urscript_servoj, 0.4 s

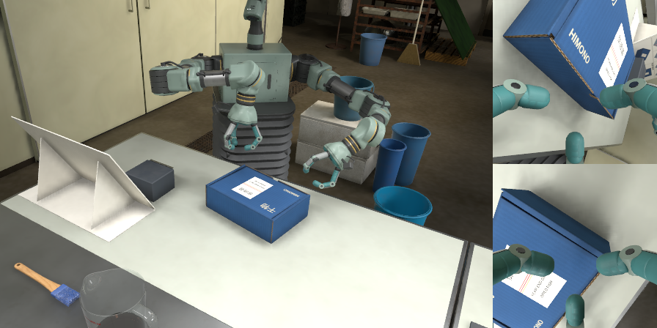R joints 101 27 -85 101 -136 131 76, 509 -134 163, 14 -15 -98, -63 75 -21, 42, tips 0 -28 132, 25 15 133, -25 15 133. L joints 78 34 -71 70 -81 77 -57, 619 76 112, 6 -81 -59, 44 -51 74, 49, tips 0 33 134, 28 -16 134, -28 -16 134. Torso joints 260. Base. Camera 1729 -330 803, -86 16 -49, 16 99 4
servoj([1.7708, 0.4750, -1.4901, 1.7694, -2.3726, 2.2787, 1.3225]) # right
rq_move(180) # right
set_thumb([0.000, -0.028, 0.132]) # right
set_index([0.025, 0.015, 0.133]) # right
set_middle([-0.025, 0.015, 0.133]) # right
servoj([1.3530, 0.5905, -1.2382, 1.2301, -1.4191, 1.3414, -1.0026]) # left
rq_move(166) # left
set_thumb([0.000, 0.033, 0.134]) # left
set_index([0.028, -0.016, 0.134]) # left
set_middle([-0.028, -0.016, 0.134]) # left
set_torso([0.260])
set_base([0.000, 0.000, 0.0000])

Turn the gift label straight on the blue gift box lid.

servoj([1.7896, 0.5190, -1.4814, 1.8385, -2.3521, 2.3056, 1.3340]) # right
set_thumb([0.000, -0.029, 0.132]) # right
servoj([1.3569, 0.5889, -1.2392, 1.2249, -1.4199, 1.3440, -1.0041]) # left
set_middle([-0.029, -0.017, 0.134]) # left
set_base([0.000, 0.000, 0.0001])
